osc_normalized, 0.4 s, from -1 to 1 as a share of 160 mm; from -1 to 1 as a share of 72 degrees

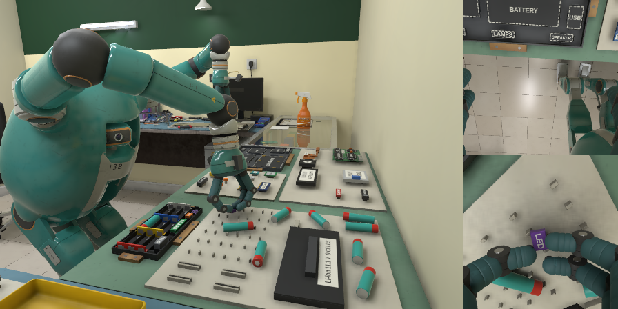R 565 -192 21, 14 -11 -98, 59 81 -1, 6, tips 0 -12 129, 12 12 131, -12 9 130. L 367 313 203, 0 0 -100, 0 -100 0, 126, tips 0 75 145, 12 -74 147, -12 -74 147. Base. Camera 767 -859 327, -29 93 -24, 96 29 -2

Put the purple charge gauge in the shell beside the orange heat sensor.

[-0.001, 0.002, 0.081, 0.000, 0.000, 0.000, 0.94, 0.000, 0.000, 0.000, 0.000, 0.007, 0.000, 0.000, 0.009, 0.005, 0.000, 0.000, 0.000, 0.000, 0.000, 0.000, -1.00, 0.000, 0.000, 0.000, 0.000, 0.000, 0.000, 0.000, 0.000, 0.000, 0.000, 0.000, 0.000]
